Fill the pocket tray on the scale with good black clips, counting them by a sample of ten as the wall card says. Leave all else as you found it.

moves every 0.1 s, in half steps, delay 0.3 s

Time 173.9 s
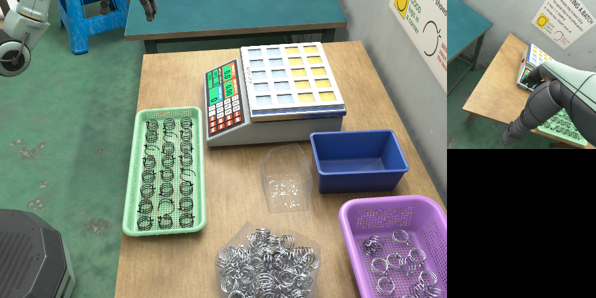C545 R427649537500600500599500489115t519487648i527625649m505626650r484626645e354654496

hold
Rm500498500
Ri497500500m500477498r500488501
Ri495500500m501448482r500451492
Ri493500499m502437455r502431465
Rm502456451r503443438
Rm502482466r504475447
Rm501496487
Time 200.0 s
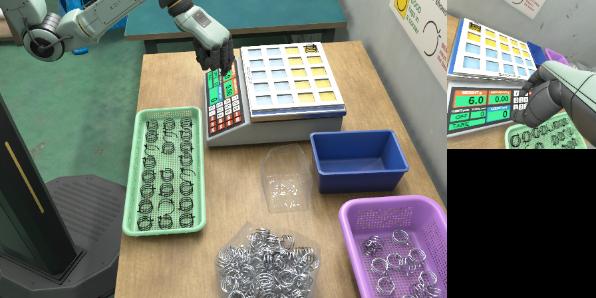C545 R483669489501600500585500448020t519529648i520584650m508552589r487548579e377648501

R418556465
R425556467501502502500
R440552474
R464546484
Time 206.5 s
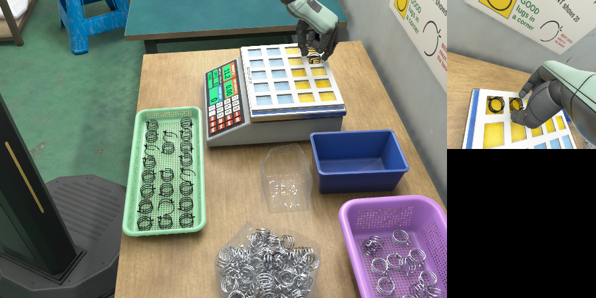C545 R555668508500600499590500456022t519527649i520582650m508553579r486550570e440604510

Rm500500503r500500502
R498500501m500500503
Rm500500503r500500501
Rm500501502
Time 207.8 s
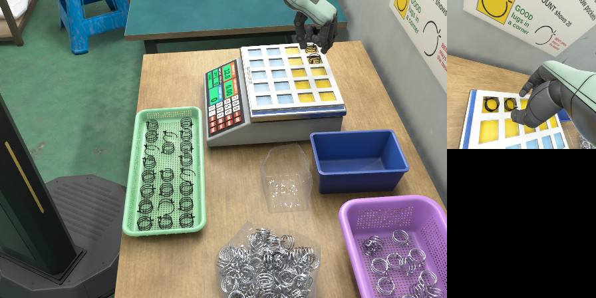C545 R552661506501600499590499456020t519529649i520584650m508552589r487549580e437608509

R416502454500506503500
R408502450500508503500
R404502448500508503500
R403502446500508503500
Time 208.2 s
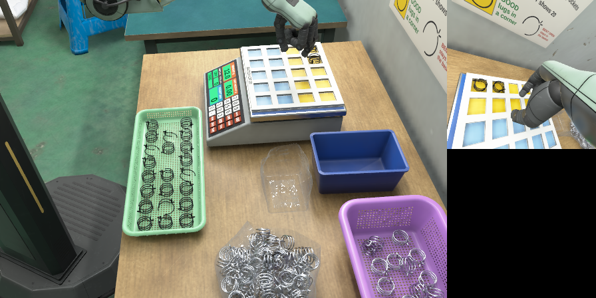C545 R537658498501600500588499452020t519529649i520584650m508552589r487549580e426621505

R403502446500510503500
R403504446500510503500
R405508445500510503500
R407520448500510503500
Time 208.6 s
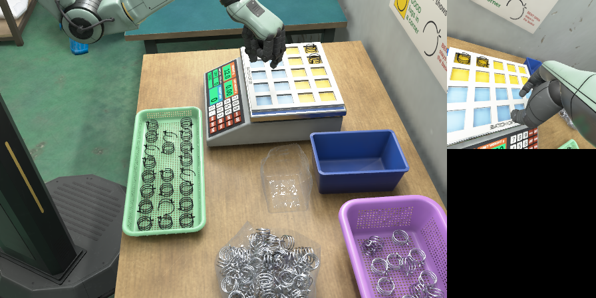C545 R516658487501600500585499447020t519529649i520584650m508552589r487549580e410634501

R409534452500510503500
R412548452500510503500
R416556454500508503500
R419558455501508502500
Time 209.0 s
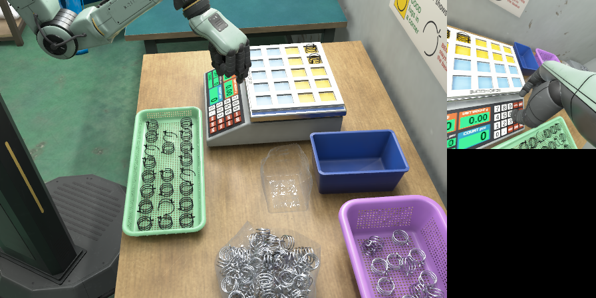C545 R495661475501600500580499441020t519529649i520584650m508552589r487549580e394643498

R419558455501510502500
R416558454498508501500
R420556456498508501500
R428556461500508500500
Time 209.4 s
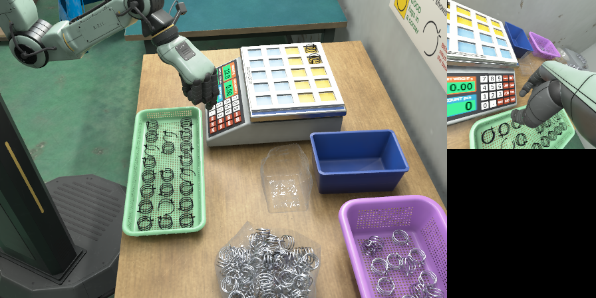C545 R477673465500600500576500435020t519529649i520584650m508552589r487549580e375649497

R442554470
R466548483498502501500
R484534492
R496516498
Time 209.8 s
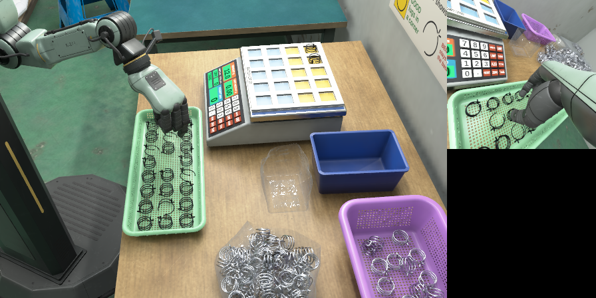C545 R460686456500600501573500431020t519529649i520584650m508552589r487549580e358651500

R500504500
hold
hold
R500514500500502500500
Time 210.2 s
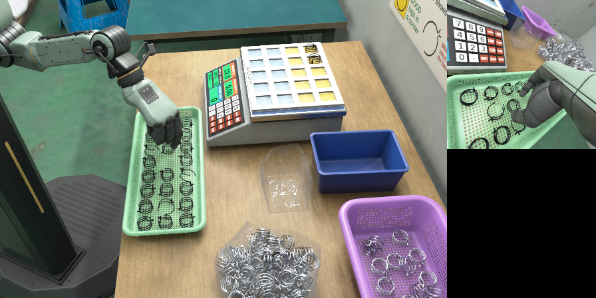C545 R457692454500600500572500431020t519529649i520584650m508552589r487549580e353651502

R502528499
R502528499500502500500
R500520500t500501500i500497500
R500512500t500505500i501493500
hold
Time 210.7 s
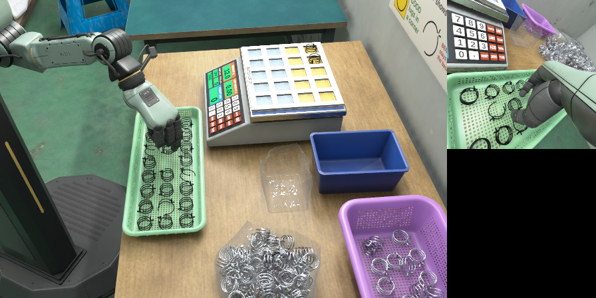C545 R457695454500600500572500430020t519529649i520584650m508552589r487549580e353651502

Rt500504500i501493500
Rt500501500i500496499
Rt501505499i501493498m500500498r500500498
Rt501507498m500500496r500500496
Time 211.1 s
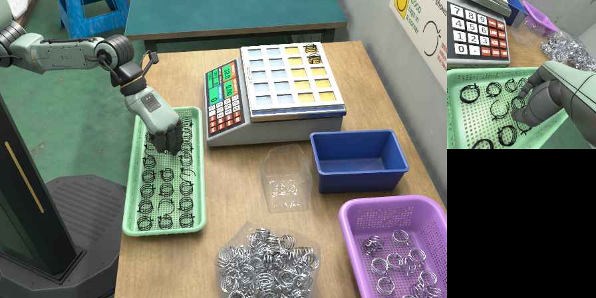C545 R457698454500600500571500430015t519532649i520579651m508552589r487549580e353651502

R498498501t501509498i501493498
R500480500m500500496r500500496
R503458500t500507499m500500496r500500497
R519440506500498500500m500500496r500500497
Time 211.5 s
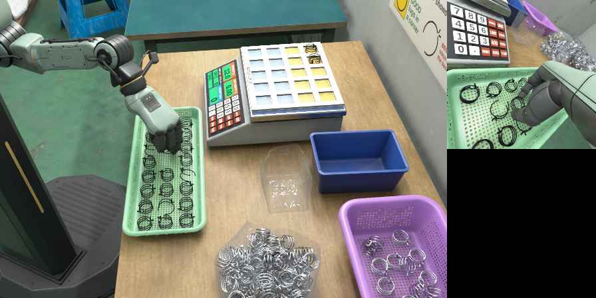C545 R457698454500600500571500430014t520531649i521577650m508552587r487549577e353651502

R538430515500496500500m500500496r500501497
R560432526500494500500
R578440533501494502500m500501497r500501498
R585444533501494502500
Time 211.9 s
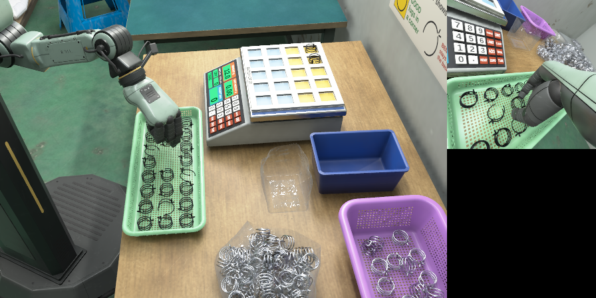C545 R459690454500600500572500430014t519532649i521577650m508552582r487549573e355651501

R585444533500494500500r499501498
R583444534502494499500
R583446534502494499500
R585446533500492500500
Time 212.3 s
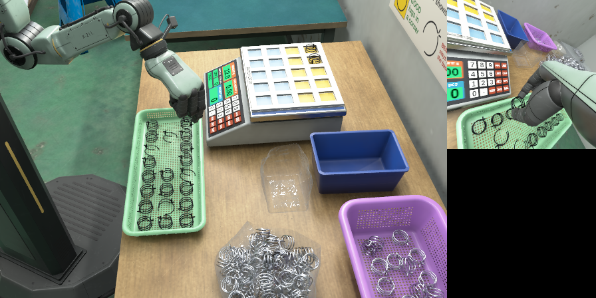C545 R474676461500600500575500433014t519532649i521577650m508553578r487550570e371649497

R586450535500492500500
R591466538502494499500
R595482540502494499500
R597494539500492497500
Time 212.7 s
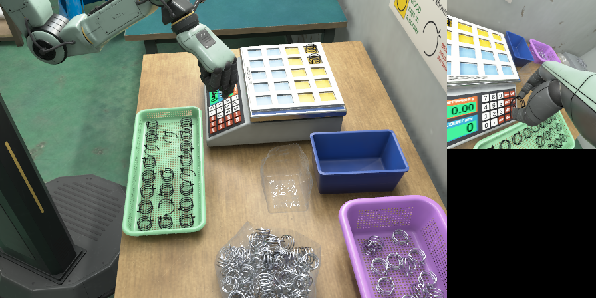C545 R493664468500600500578500437014t519532649i521577650m508553578r486551569e391644496

R597498539500492497500
R598500541500494497500
R597500539499494498500
R593500537499494498500
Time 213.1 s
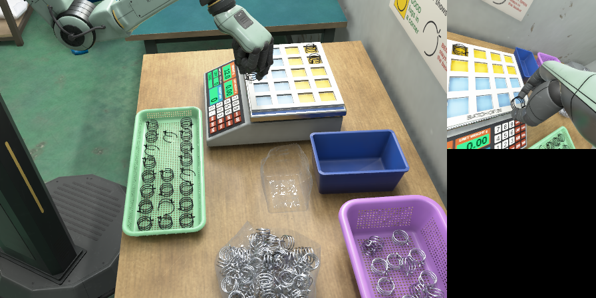C545 R516659478499600500581501442014t519532649i521577650m508553578r486551569e412633498

R587500536500494497500
R576504532t502507499i501494499
R566508527499496496500
R559514524
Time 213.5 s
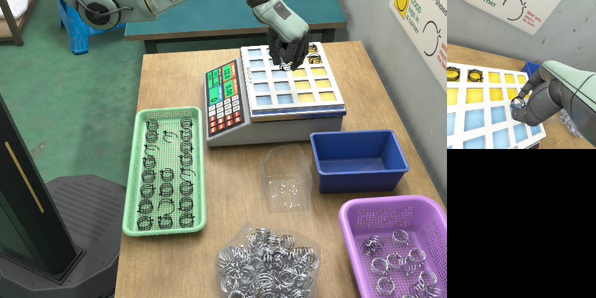C545 R537659487498600500584501446014t519532649i521577650m508553578r486551569e429619501

R547520518500498497500
R534522513
R516516506
hold
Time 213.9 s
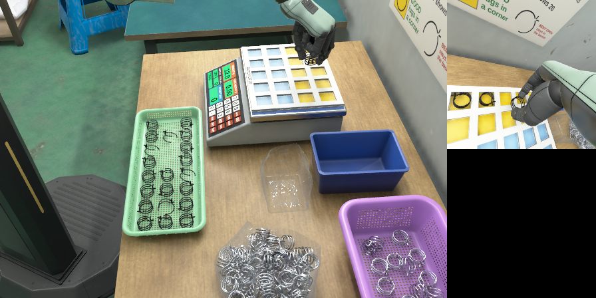C545 R550660493499600500585501448014t520532649i521578650m508553578r486551569e437609503

hold
hold
hold
Rt500507498
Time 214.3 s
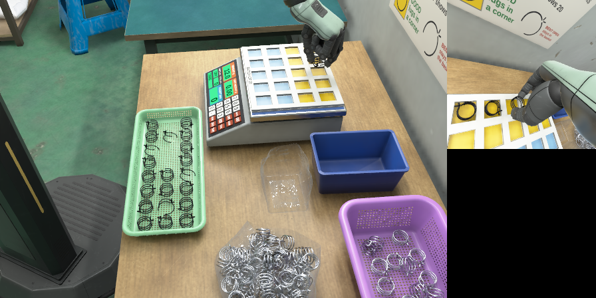C545 R555664495499600500585500448014t521532649i521578650m508553578r486551569e441602504

hold
R500502500
hold
hold
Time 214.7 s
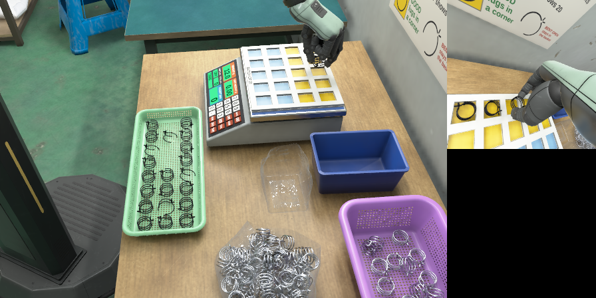C545 R555664495500600500585500448014t520532649i521578650m508553578r486551569e441603504

hold
R500508500
R500516500t500505499i500494499
R500518500t500502500i500498500
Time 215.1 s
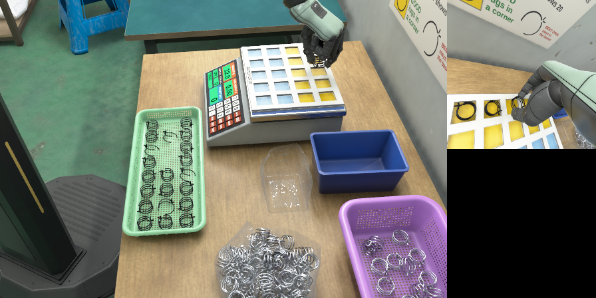C545 R555664495500600500585500448014t520532648i521578650m508553578r486551569e441603504

R500512500t500499500i501500500
R500506500i500501500
R500502500t500499500
R500498500t500499500i499501500
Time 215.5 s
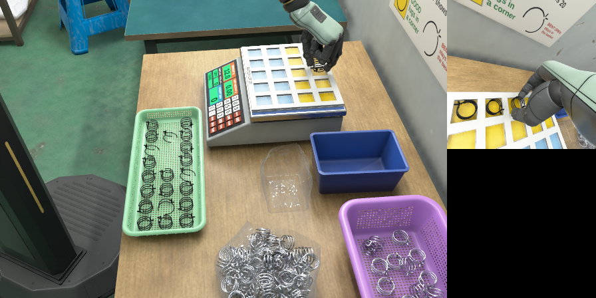C545 R555667494500600500585500448015t520532649i520578651m508553578r486551569e441602504

R500494500t500497500i500503500
Rt500496500i500504500
Rt500498500i500504499m500500502r500499503
Rm500500507r500499506
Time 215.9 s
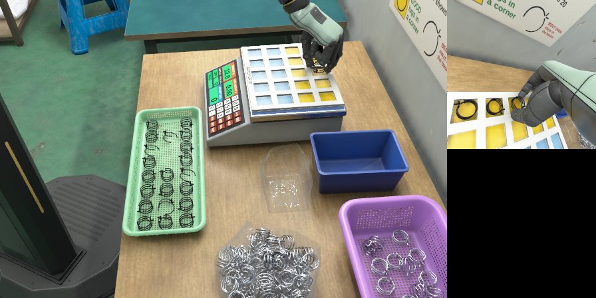C545 R555667494500600500585500448018t520530649i520580651m508553578r486551569e441602504

Rt500501500m500500507r501498508
Rm499500507r501499506
Rm500500503r500499504
Rm500500503
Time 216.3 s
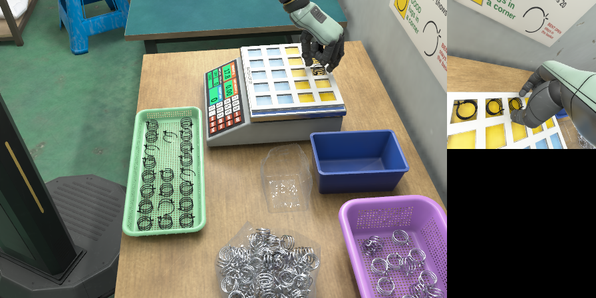C545 R555667494500600500585500448022t520528649i520584650m508553582r486549573e441602504

R500498500m500500502r500500502
Ri499499500m500500502
Rm500500502
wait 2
R494480499
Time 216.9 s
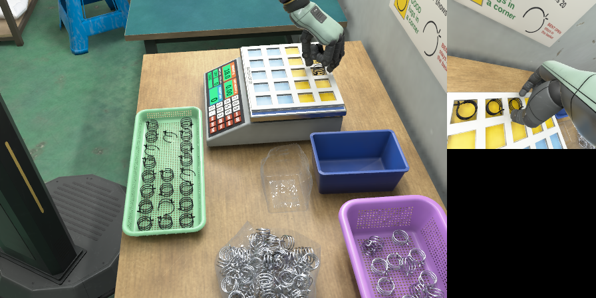C545 R555667494500600500585500448021t520528649i520584650m508553589r487548580e441602504

R487462492
R469466478
R452480463500502500500
R439490452500504500500
R429496445501504502500
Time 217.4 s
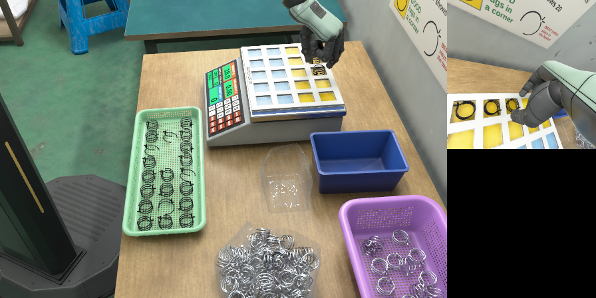C545 R554663494500600500585500448021t520528649i520584650m508553590r487548580e440605504

R422500438501504502500
R418502436500506503500
R414502434500506503500
R414502434500506503500
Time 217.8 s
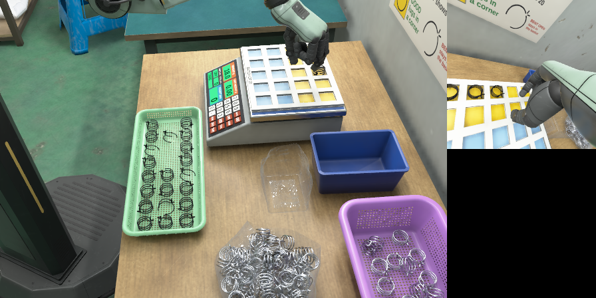C545 R542659484501600500584499446021t520528649i520584650m508553590r487548580e429619499

R415502433500506503500
R416502434500506503500
R414502434501506502500
R414504434501508502500
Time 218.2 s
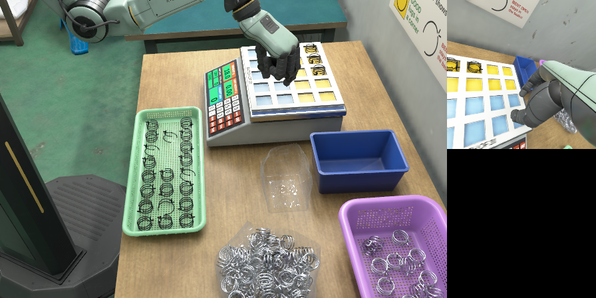C545 R521659468501600500582499442021t520528649i520584650m508553590r487548580e412633493

R416510434500508503500
R418526436500506503500
R423540440500506503500
R424548441500506503500
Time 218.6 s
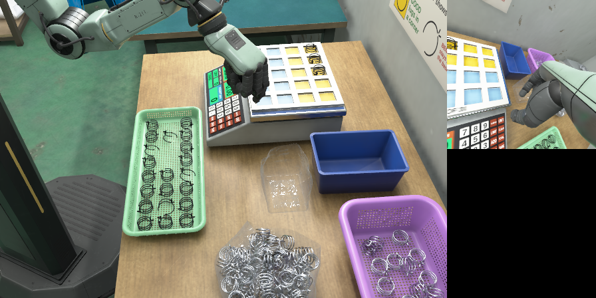C545 R505659455501600500579499439021t520528649i520584650m508553590r487548580e402638489

R425552443498506501500
R425552443500506500500
R425552443500506500500
R428552443498506501500
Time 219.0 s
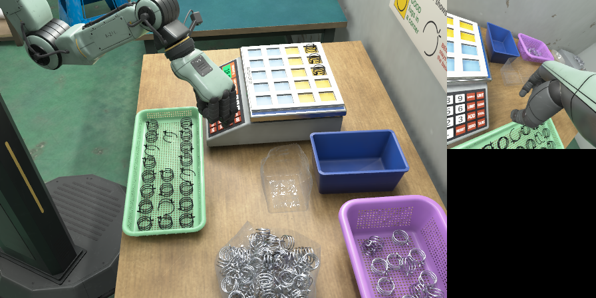C545 R487667441500600500576500435021t520528649i520584650m508553590r487548580e388644488

R429552445498506501500
R434550449500506500500
R447548459
R467544477498502501500
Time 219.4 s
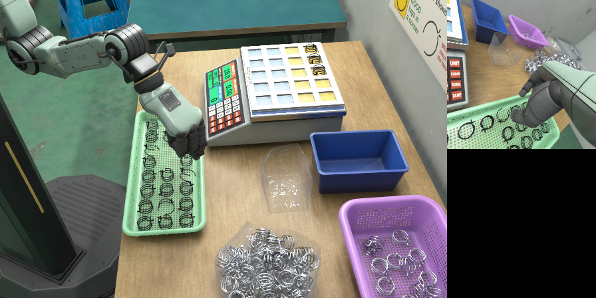C545 R471679429500600500573500432021t520528649i520584650m508553590r487548580e376648488

R486534490
R495518496
hold
hold
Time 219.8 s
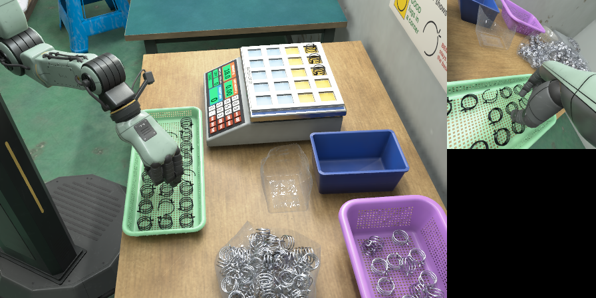C545 R459690420500600501572500430021t520528649i520584650m508553590r487548580e369649490

R501516502
R503530500
R503528500
R500520500t499502500i500498500
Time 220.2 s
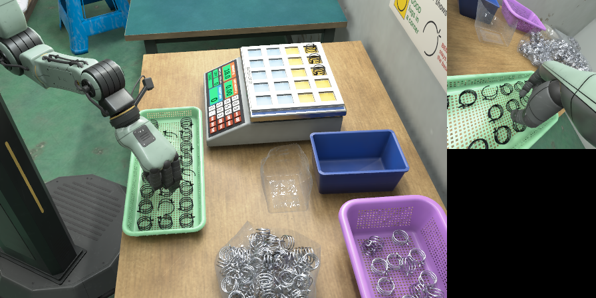C545 R459692419500600500571500430021t520528649i520584650m508553590r487548580e368649490

Rt500505500i501495500
R500504500t500505500
R500502500t500505500i500495500
Rt500501500i500499500
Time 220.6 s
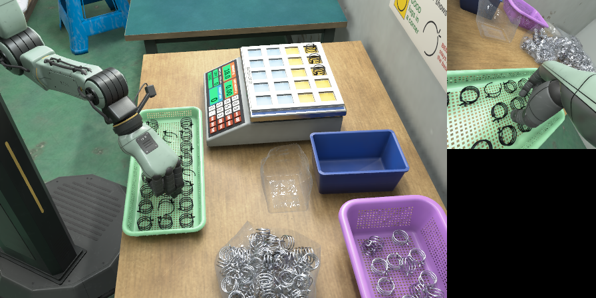C545 R460697419500600500571500430020t520529649i520584650m508553590r487548580e368649491

Rt500504499i500496499m500500498r500500498
Rt500505498i501494498m500499496r500500496
R500496500t500507498i501493498
R500480500i501494499m500500496r500500496
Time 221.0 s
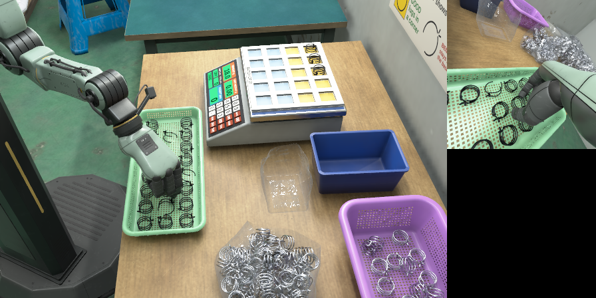C545 R459698419500600500571500430015t520533649i520580650m508553590r487548580e368649491

R504460502m500500496r500500497
R516442508m500500496r500500497
R531432520500498500500t501506499m500500496r500501497
R552436534500496500500
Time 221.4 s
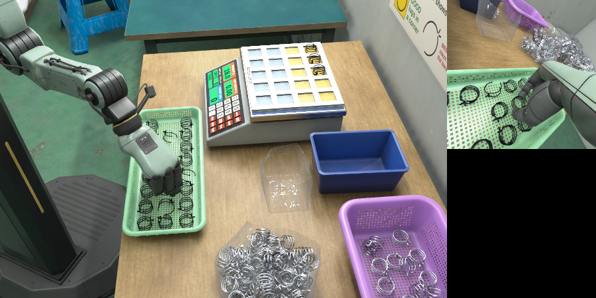C545 R459696419500600500571500430013t519533648i521579650m508552585r487549575e368649491

R569446545500494500500m500501497r500501498
R578450548501494502500
R578450548501494502500m500501498r500501498
R576450549502494499500
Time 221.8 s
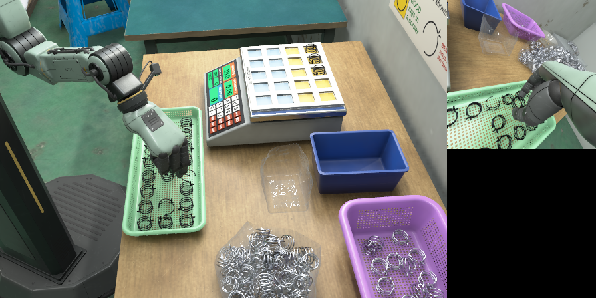C545 R468681425500600499573499431013t519533648i521579650m508552580r487549571e375648488

R575450547502494499500
R576448549500494500500
R576450549500494500500
R580462551502492499500
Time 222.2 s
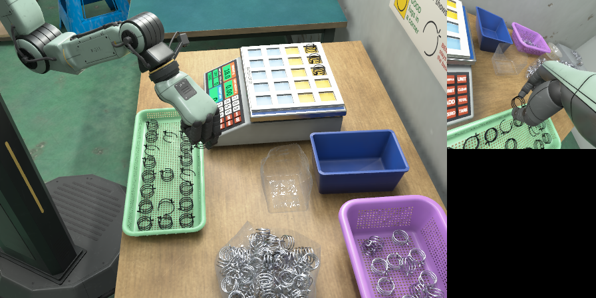C545 R485670436500600500576500435014t519533648i521579650m508554578r487551569e389644486

R583472551502492499500
R583484554500494500500
R585494555500494497500
R587498556500494497500
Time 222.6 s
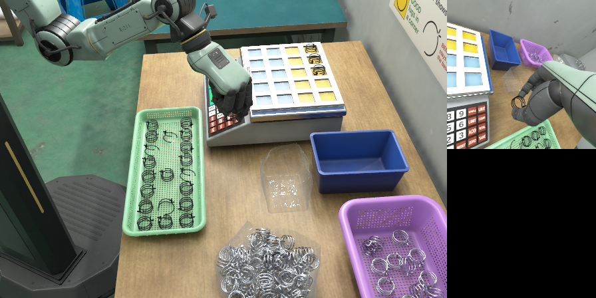C545 R500662446500600500578500438014t519533648i521579650m508554578r487551569e400639486

R587500556499494498500
R587500556499494498500
R585500555500494497500
R587498553500494497500
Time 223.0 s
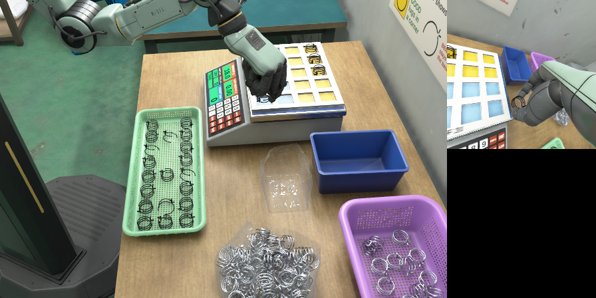C545 R522659459499600500582500442014t519533648i521579650m508554578r487551569e417629490

R584500553500494497500
R575504547500496497500
R563510541500496497500
R550514533
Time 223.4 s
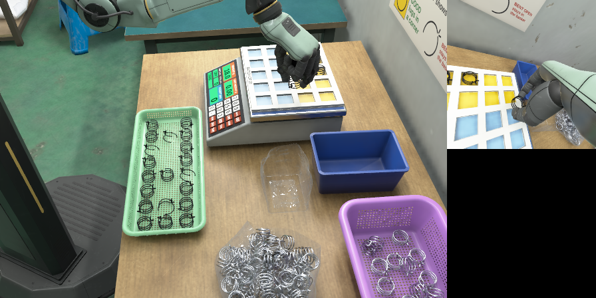C545 R539660470499600500584501446014t519533648i521579650m508554578r487551569e428619493

R538518522
R523514511
R507506503
hold
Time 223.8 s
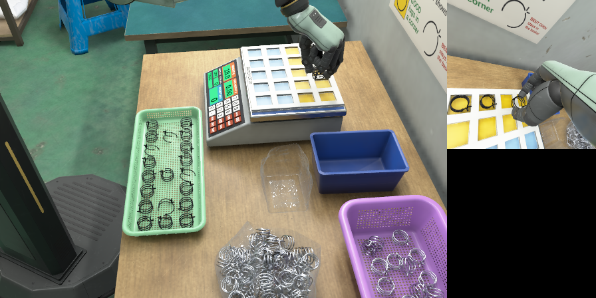C545 R553662480499600500585501448014t519533648i521579650m508554578r487551569e439605497

R499502498
hold
hold
R500506500
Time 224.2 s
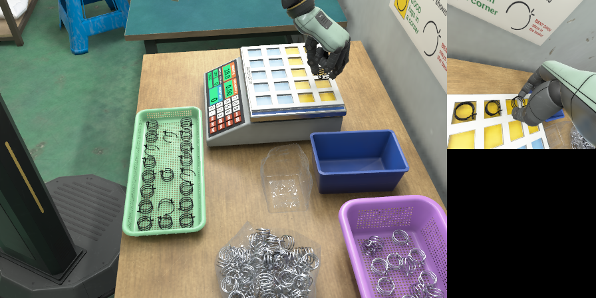C545 R556663482500600500585500448014t519533648i521579650m508554578r487551569e442601497

R498516501500502500500t501506499
R498520501t501503500i500497500
R500516503t500499500i500501500
R500510500
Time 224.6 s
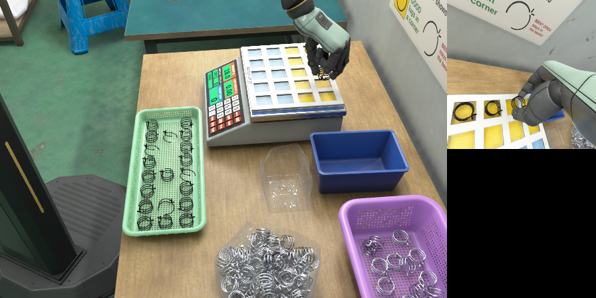C545 R556665482500600500585500448014t519533648i521579650m508554578r487551569e442601498

R500506500
R500500500t500499500i500501500
R500496500t500498500i500502500
R500496500t500497500i500503500
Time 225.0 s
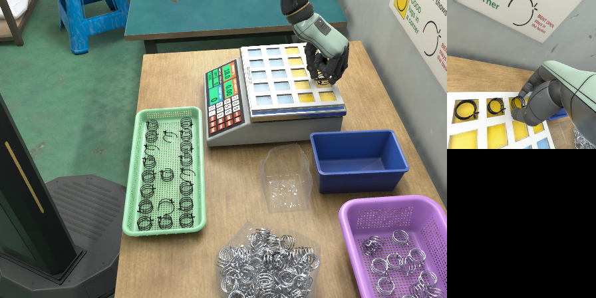C545 R556668482500600500585500447016t520532649i521580650m508554578r487551569e442600498

Rt500498500m500499503r500499503
Ri499501500m500499506r500498506
Rm500500507r500499507
Rt500499500m499500507r500499506
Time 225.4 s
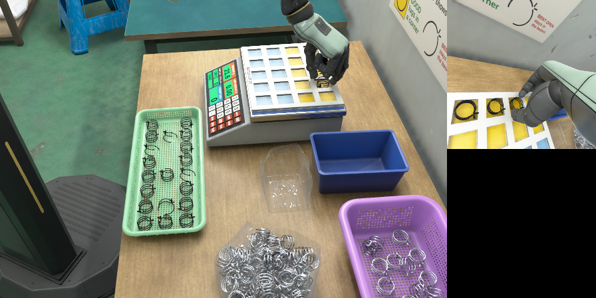C545 R556667482500600500585500447019t519530649i521582650m508554578r487551569e443600498

R497486500m499500503r500500504
R493466497m500500503r500500503
R481462491500496500500m500500503
R468472483500488500500
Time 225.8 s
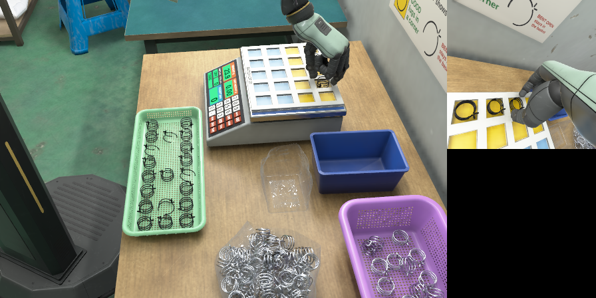C545 R556667482500600500585500447020t519529648i520583650m508553585r487549577e443600498

R458480479500484500500
R447486474501480502500
R435496468500476503500
R426500462500472503500
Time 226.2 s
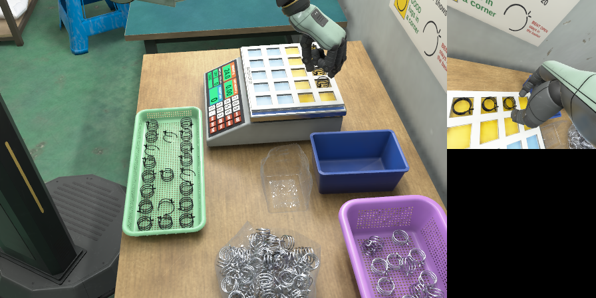C545 R552661480501600500587499451020t519529648i520584650m508552589r487549580e438608496

R418502458501468502500
R414502455501464502500
R413502454501462502500
R414500455501462502500
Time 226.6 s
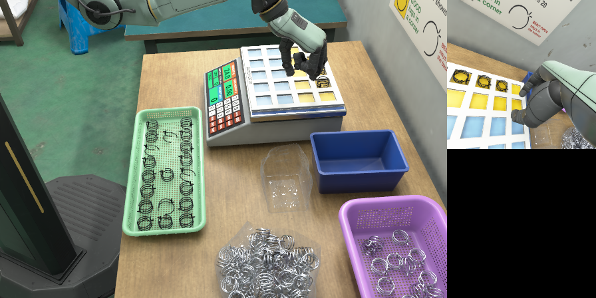C545 R539659473500600499594499467020t519529648i520584650m508552589r487549580e426621491

R415502457501464502500
R418502458501464502500
R420504456501462502500
R421508458502462503500
